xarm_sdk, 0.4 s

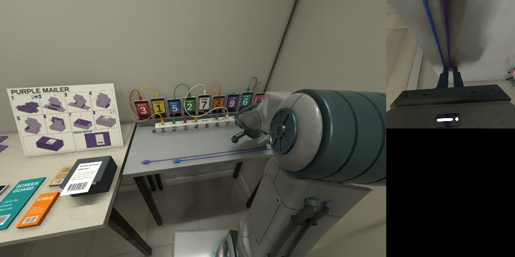R 440 -205 18, 11 -61 -78, 99 17 0, 11. Head -2 38. Camera 10 147 464, 79 -3 -61, -3 -100 0
arm.set_servo_cartesian([440.3, -205.2, 17.7, 179.8, 38.3, 99.6])
arm.set_gripper_position(85)
head.move(-1.9, 37.8)

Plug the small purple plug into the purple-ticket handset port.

arm.set_servo_cartesian([445.0, -204.0, 42.2, 175.7, 34.5, 93.9])
arm.set_gripper_position(0)
